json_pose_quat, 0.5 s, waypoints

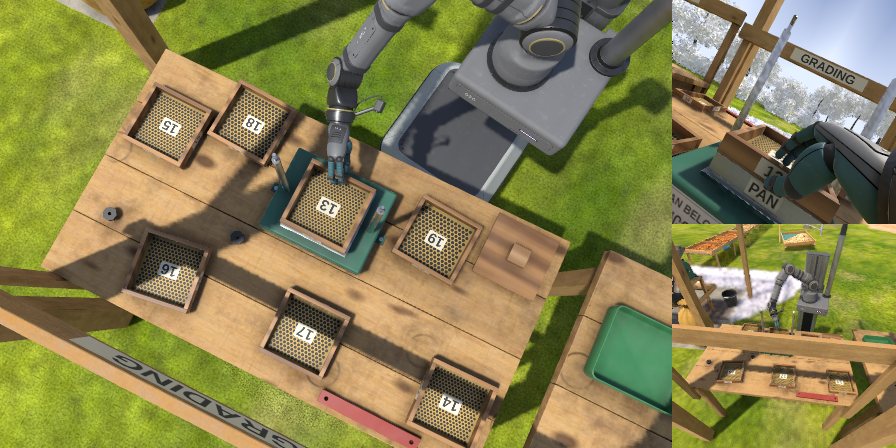R 490 -175 120, 39 45 -80, 85 15 50, 25, tips 12 21 105, 18 59 106, 3 58 105. Base. Camera 740 -37 1276, -13 -7 -99, -58 82 1
{"arm": {"position": [0.490, -0.175, 0.120], "rotation": [0.021, 0.572, 0.758, 0.314], "gripper": 0.025, "thumb": [0.012, 0.021, 0.105], "index": [0.018, 0.059, 0.106], "middle": [0.003, 0.058, 0.105]}, "base": [0.000, 0.000, 0.000]}

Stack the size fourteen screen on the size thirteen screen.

{"arm": {"position": [0.485, -0.110, 0.160], "gripper": 0.026, "thumb": [0.013, 0.021, 0.104], "index": [0.018, 0.058, 0.105], "middle": [0.003, 0.059, 0.105]}}
